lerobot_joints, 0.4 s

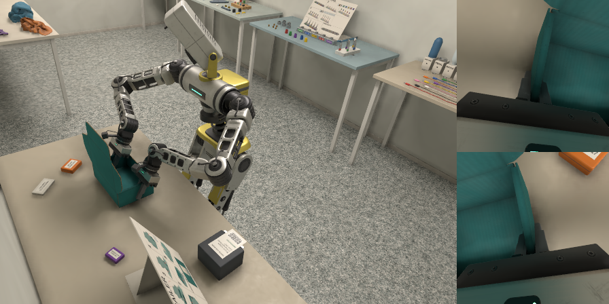R joints 65 41 -91 112 36 -74 80, 470 -140 33, 51 0 -86, -1 -100 0, 9. L joints 64 34 -89 109 36 -78 80, 470 96 32, 50 0 -87, -1 -100 0, 9. Torso joints 408. Base. Camera 914 1091 1030, -55 -59 -58, -76 64 7
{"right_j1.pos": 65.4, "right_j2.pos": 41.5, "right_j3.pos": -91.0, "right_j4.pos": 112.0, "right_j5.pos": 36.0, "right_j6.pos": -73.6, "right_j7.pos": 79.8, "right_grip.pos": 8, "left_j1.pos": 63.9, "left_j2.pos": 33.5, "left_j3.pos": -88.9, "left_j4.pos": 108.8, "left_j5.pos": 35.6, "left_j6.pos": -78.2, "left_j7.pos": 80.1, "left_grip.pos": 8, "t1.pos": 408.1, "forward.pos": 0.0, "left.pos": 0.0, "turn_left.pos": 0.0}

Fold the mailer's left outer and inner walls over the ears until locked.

{"right_j1.pos": 65.6, "right_j2.pos": 41.4, "right_j3.pos": -90.9, "right_j4.pos": 111.8, "right_j5.pos": 36.8, "right_j6.pos": -74.2, "right_j7.pos": 79.8, "right_grip.pos": 4, "left_j1.pos": 63.8, "left_j2.pos": 33.8, "left_j3.pos": -89.0, "left_j4.pos": 109.3, "left_j5.pos": 34.9, "left_j6.pos": -78.3, "left_j7.pos": 80.3, "left_grip.pos": 0, "t1.pos": 408.1, "forward.pos": 74.8, "left.pos": 0.0, "turn_left.pos": 0.0}
